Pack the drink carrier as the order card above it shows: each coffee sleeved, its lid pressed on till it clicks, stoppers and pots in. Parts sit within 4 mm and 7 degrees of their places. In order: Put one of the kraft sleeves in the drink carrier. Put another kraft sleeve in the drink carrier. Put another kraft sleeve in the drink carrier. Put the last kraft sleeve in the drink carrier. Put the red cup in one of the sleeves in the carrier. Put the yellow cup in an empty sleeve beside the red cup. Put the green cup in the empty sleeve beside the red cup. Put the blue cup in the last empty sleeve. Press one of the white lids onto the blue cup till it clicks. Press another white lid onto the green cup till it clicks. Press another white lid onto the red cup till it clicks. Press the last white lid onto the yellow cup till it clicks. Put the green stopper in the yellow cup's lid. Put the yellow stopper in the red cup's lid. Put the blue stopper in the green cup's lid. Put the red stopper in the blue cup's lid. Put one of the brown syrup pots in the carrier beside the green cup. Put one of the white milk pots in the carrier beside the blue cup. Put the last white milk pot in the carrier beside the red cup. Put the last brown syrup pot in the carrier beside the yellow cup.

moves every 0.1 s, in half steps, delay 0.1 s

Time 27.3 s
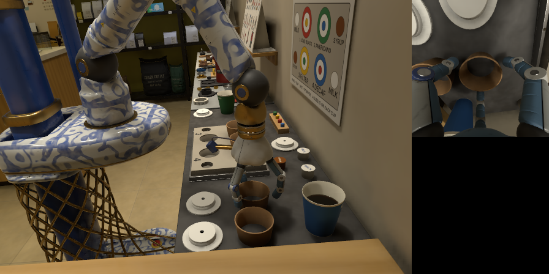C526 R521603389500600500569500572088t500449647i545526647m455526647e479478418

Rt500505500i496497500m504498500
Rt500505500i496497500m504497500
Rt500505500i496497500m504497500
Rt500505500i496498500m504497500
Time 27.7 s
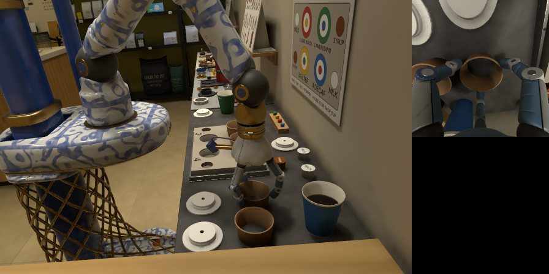C526 R521603389500600500569500572076t500455647i540523647m459523647e479478418

Rt500502499m503499499
Rt500506499i492495499m508495499
Rt500510498i486492497m514492497
R499492504t500512498i485491497m515491497
R495480507
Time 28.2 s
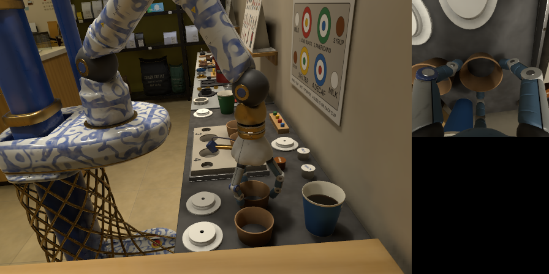C526 R521603389500600500569500572073t500456646i539522647m461523647e479478418

R488468521501502498500m514492497
R482462540501504498500i486492497
R472462560502508501500
R465464575501510503500
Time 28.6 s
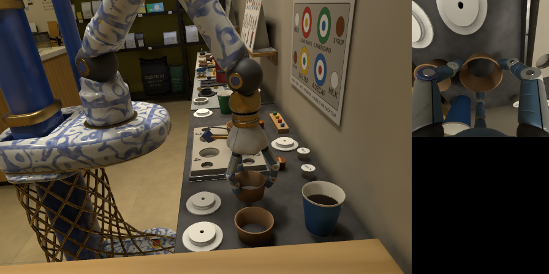C526 R519597394501600500570500571072t500457647i539522647m461522646e474472422

R461472581499512502500
R459480585500512500500
R459488585502514501500
R459492585502514501500
